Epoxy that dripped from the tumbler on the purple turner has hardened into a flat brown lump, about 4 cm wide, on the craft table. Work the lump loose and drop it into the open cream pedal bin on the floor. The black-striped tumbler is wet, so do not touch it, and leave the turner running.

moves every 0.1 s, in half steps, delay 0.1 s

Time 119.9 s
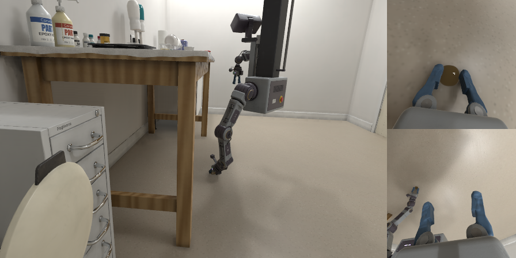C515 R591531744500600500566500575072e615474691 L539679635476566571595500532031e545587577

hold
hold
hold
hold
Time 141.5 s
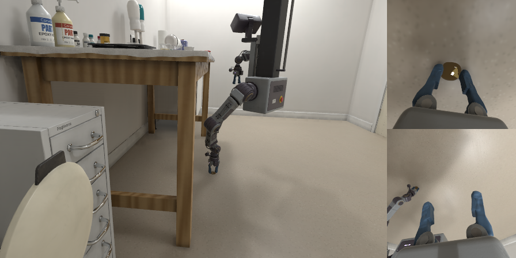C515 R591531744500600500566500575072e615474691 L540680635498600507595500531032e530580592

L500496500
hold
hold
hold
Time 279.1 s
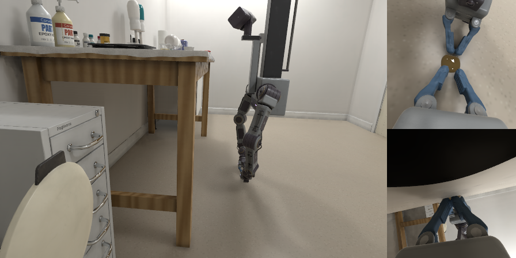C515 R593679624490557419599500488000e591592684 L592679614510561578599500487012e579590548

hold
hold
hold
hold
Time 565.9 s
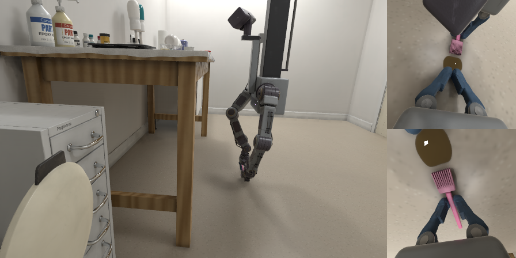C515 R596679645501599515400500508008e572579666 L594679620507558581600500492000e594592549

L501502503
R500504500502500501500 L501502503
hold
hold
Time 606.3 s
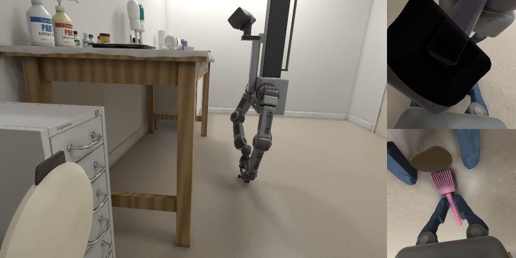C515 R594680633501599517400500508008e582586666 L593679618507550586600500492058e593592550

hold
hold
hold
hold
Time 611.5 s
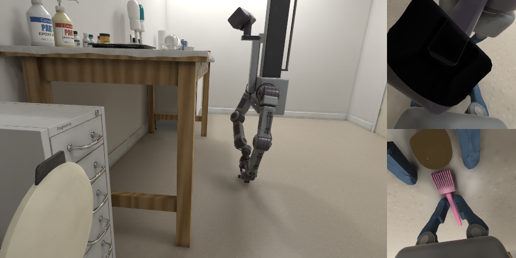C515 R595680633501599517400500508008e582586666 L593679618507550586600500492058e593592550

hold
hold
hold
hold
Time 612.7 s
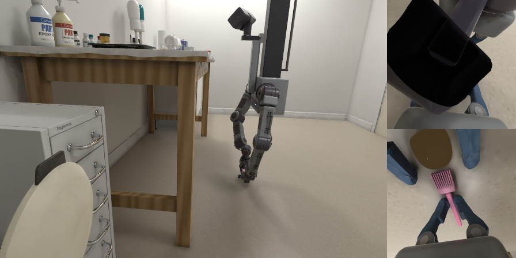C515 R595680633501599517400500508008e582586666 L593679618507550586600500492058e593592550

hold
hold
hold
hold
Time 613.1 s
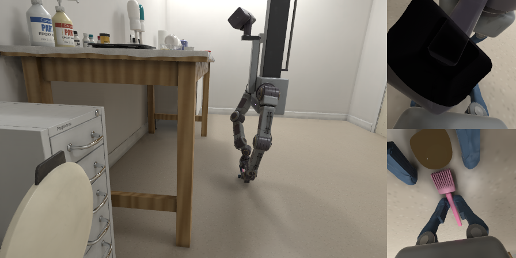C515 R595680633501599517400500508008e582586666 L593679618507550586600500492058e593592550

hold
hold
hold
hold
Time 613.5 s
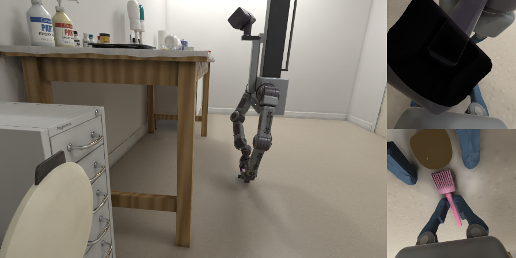C515 R595680633501599517400500508008e582586666 L593679618507550586600500492058e593592550

hold
hold
hold
hold
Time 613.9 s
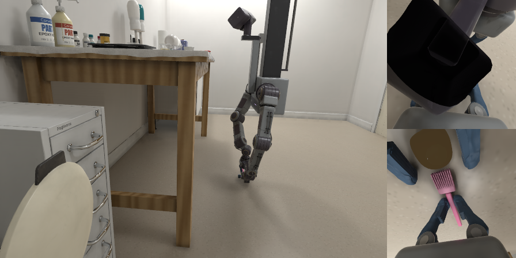C515 R595680633501599517400500508008e582586666 L593679618507550586600500492058e593592550

hold
hold
hold
hold
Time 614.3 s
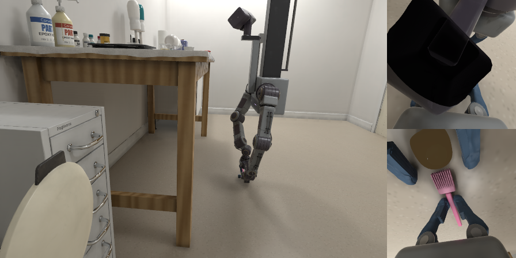C515 R595680633501599517400500508008e582586666 L593679618507550586600500492058e593592550

R500494500 L501500498
R500490500
R499486497 L500500496
R499488493
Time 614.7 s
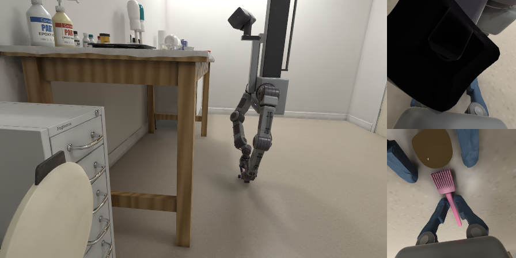C515 R595679633501599517400500508008e582586666 L593679618507550586600500492058e594592550

R499492488 L500500496
R500496487
R501502489
R501506494
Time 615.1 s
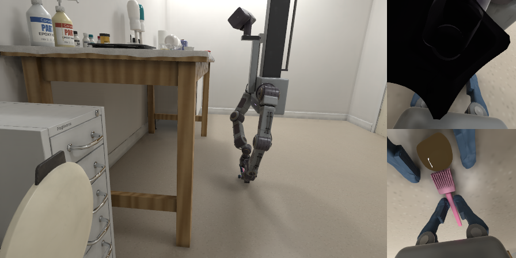C515 R594677632501599517400500508008e582585665 L593679617507550586600500492058e594592550

R501508498
R499506502
R499506502
hold
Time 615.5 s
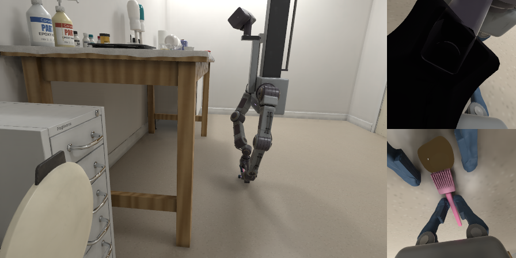C515 R594678631501599517400500508008e582585664 L593679617507550586600500492058e594592550

R501504503
R501504503
hold
R501504503 L500500500
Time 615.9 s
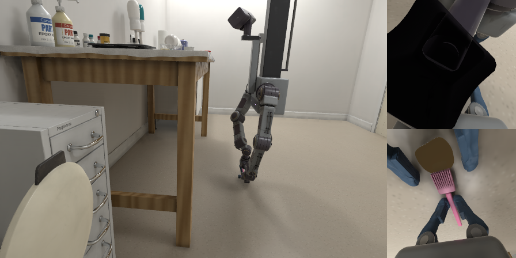C515 R594679632501599517400500508008e582586664 L593679617507550586600500492058e594592550

hold
L498500499500500500481
L500500500
hold
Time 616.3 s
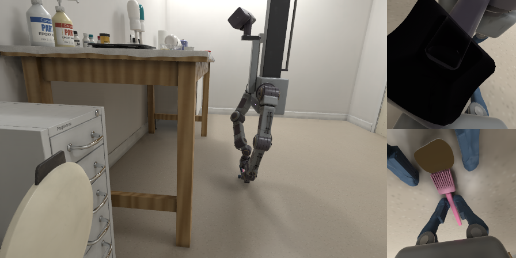C515 R594679632501599517400500508008e582586665 L593679617507550586600500492058e593592550

hold
hold
L502500501500500500496
hold
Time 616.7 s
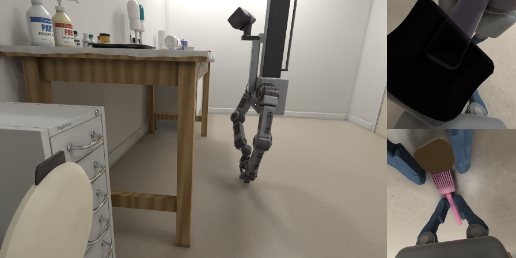C515 R594679632501599517400500508008e582586664 L593679617507550586600500492039e593592550

hold
hold
hold
hold
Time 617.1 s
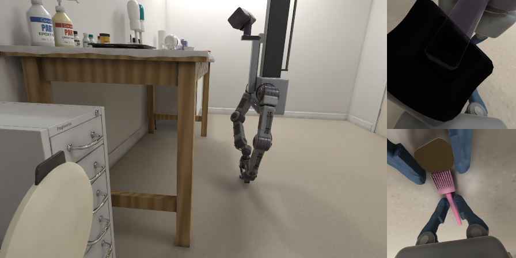C515 R594679632501599517400500508008e582586664 L593679617507550586600500492039e593592549

hold
hold
hold
hold
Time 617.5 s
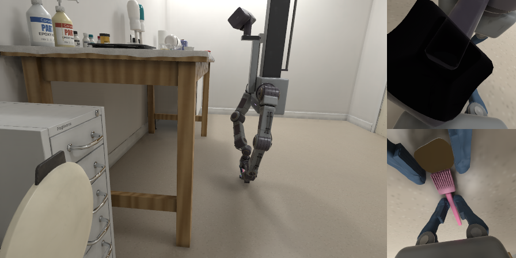C515 R594679632501599517400500508008e582586664 L593679617507550586600500492039e594592549

hold
hold
hold
hold
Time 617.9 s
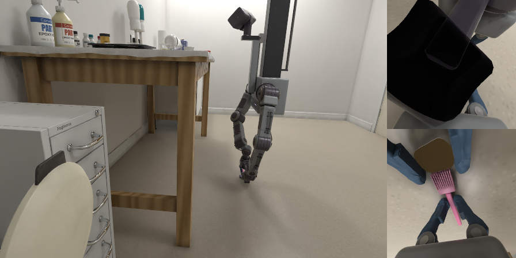C515 R594679632501599517400500508008e583586664 L593679617507550586600500492039e594592549

hold
hold
hold
hold
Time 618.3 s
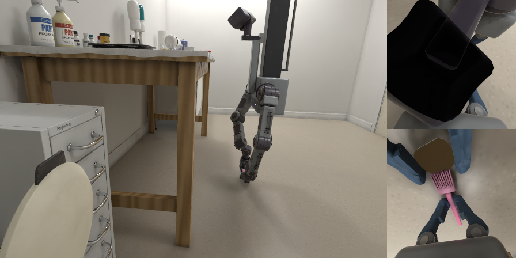C515 R594679632501599517400500508008e583586664 L593679617507550586600500492039e594592549

hold
hold
hold
hold
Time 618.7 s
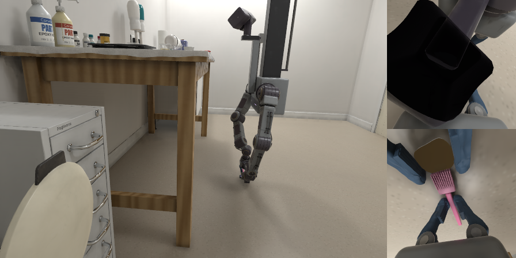C515 R594679632501599517400500508008e583586664 L593679617507550586600500492039e594592549

hold
hold
hold
hold
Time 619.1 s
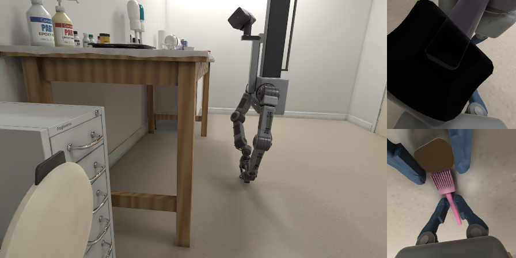C515 R594679632501599517400500508008e583586664 L593679617507550586600500492039e594592549

hold
hold
hold
hold
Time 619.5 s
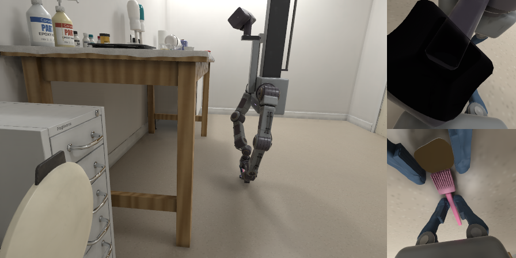C515 R594679632501599517400500508008e583586664 L593679617507550586600500492039e594592549

hold
hold
hold
hold
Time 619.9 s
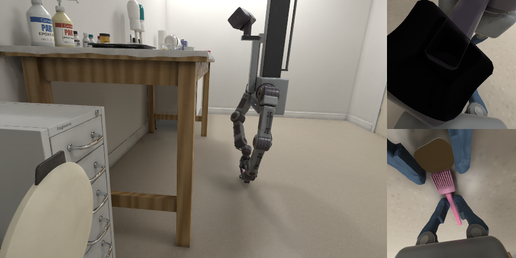C515 R594679632501599517400500508008e583586664 L593679617507550586600500492039e594592549

hold
hold
hold
hold
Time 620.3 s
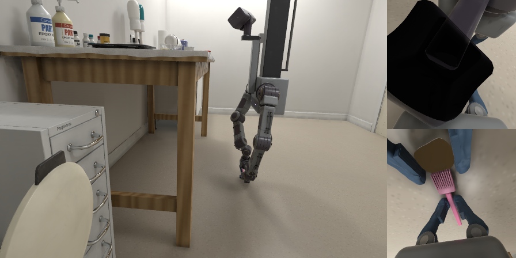C515 R594679632501599517400500508008e583586664 L593679617507550586600500492039e594592549

hold
hold
hold
hold
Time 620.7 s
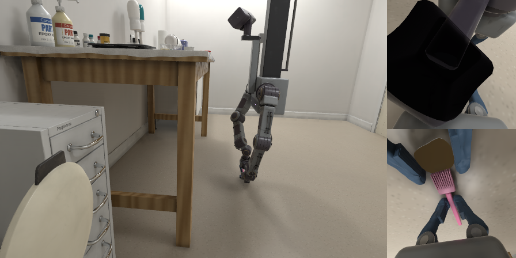C515 R594679632501599517400500508008e583586664 L593679617507550586600500492039e594592549

hold
hold
hold
hold
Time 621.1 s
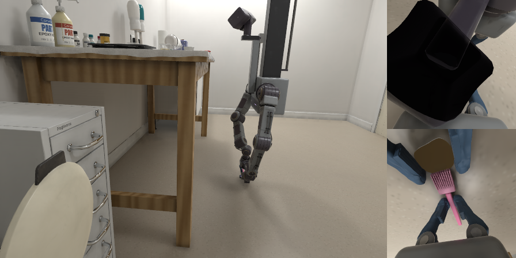C515 R594679632501599517400500508008e583586664 L593679617507550586600500492039e594592549

hold
hold
hold
hold
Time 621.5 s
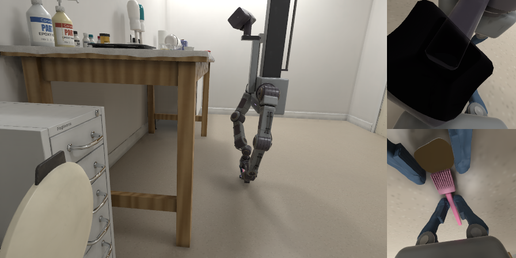C515 R594679632501599517400500508008e583586664 L593679617507550586600500492039e594592549

hold
hold
hold
hold
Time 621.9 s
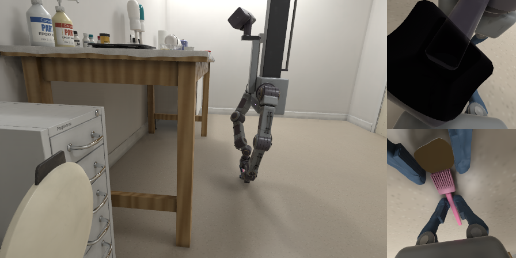C515 R594679632501599517400500508008e583586664 L593679617507550586600500492039e594592549

hold
hold
hold
hold
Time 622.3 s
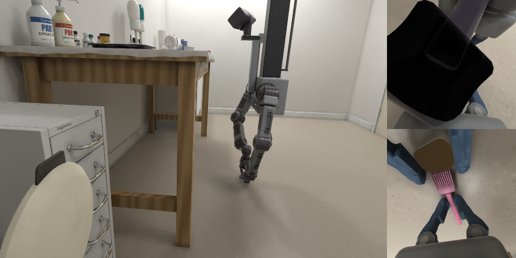C515 R594679632501599517400500508008e583586664 L593679617507550586600500492039e594592549

hold
hold
hold
hold
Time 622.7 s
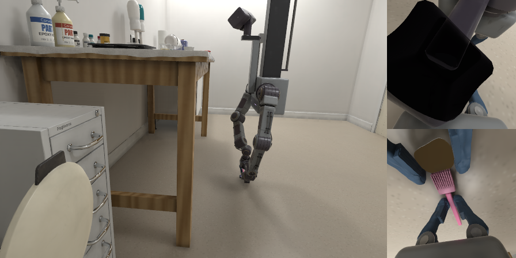C515 R594679632501599517400500508008e583586664 L593679617507550586600500492039e594592549

hold
hold
hold
hold
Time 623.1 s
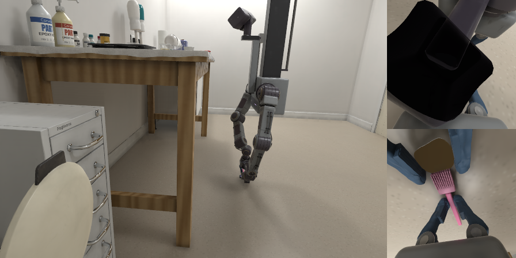C515 R594679632501599517400500508008e583586664 L593679617507550586600500492039e594592549

hold
hold
hold
hold
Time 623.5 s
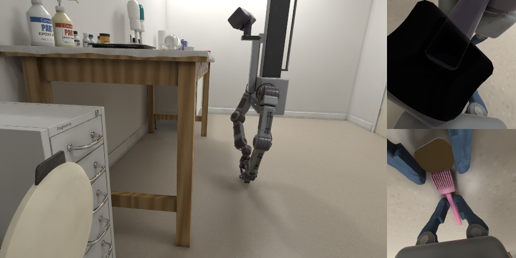C515 R594679632501599517400500508008e583586664 L593679617507550586600500492039e594592549

hold
hold
hold
hold
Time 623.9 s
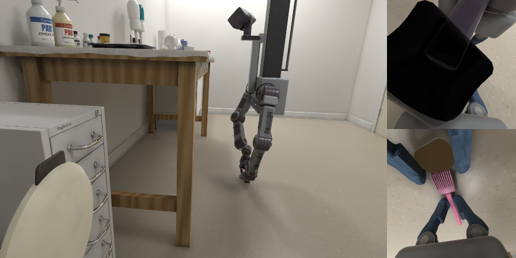C515 R594679632501599517400500508008e583586664 L593679617507550586600500492039e594592549

hold
hold
hold
hold
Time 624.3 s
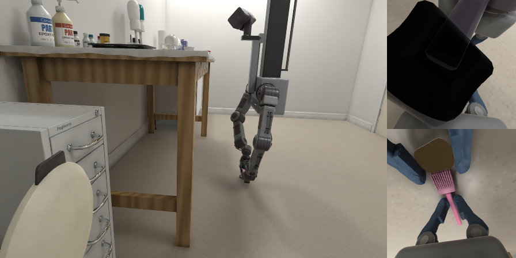C515 R594679632501599517400500508008e583586664 L593679617507550586600500492039e594592549

hold
hold
hold
hold
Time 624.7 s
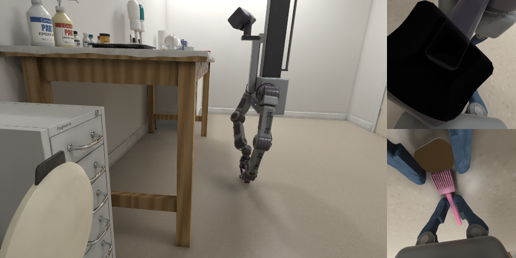C515 R594679632501599517400500508008e583586664 L593679617507550586600500492039e594592549

hold
hold
hold
hold
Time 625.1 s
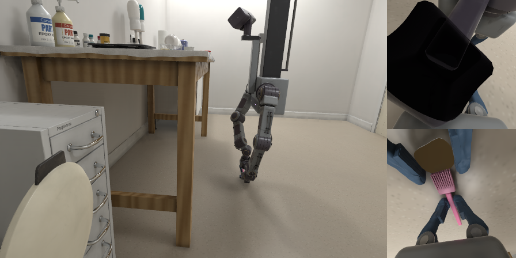C515 R594679632501599517400500508008e583586664 L593679617507550586600500492039e594592549

hold
hold
hold
hold
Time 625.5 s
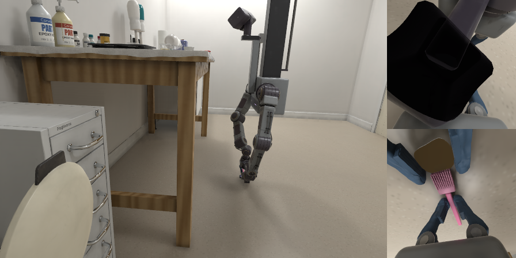C515 R594679632501599517400500508008e583586664 L593679617507550586600500492039e594592549

hold
hold
hold
hold
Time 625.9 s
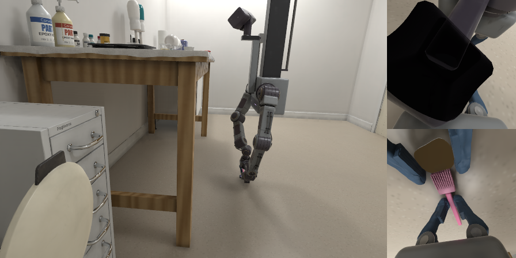C515 R594679632501599517400500508008e583586664 L593679617507550586600500492039e594592549

hold
hold
hold
hold
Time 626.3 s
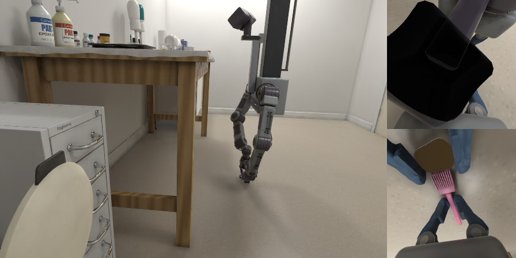C515 R594679632501599517400500508008e583586664 L593679617507550586600500492039e594592549

hold
hold
hold
hold
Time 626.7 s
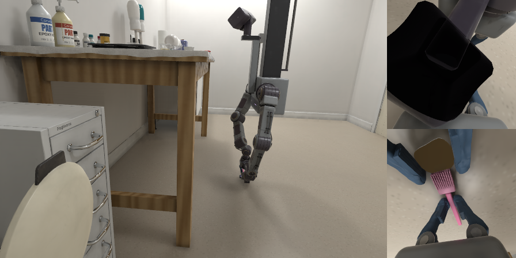C515 R594679632501599517400500508008e583586664 L593679617507550586600500492039e594592549

hold
hold
hold
hold
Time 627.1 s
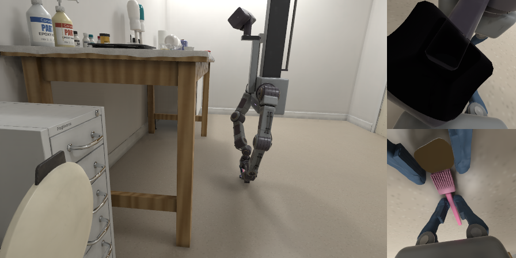C515 R594679632501599517400500508008e583586664 L593679617507550586600500492039e594592549

hold
hold
hold
hold
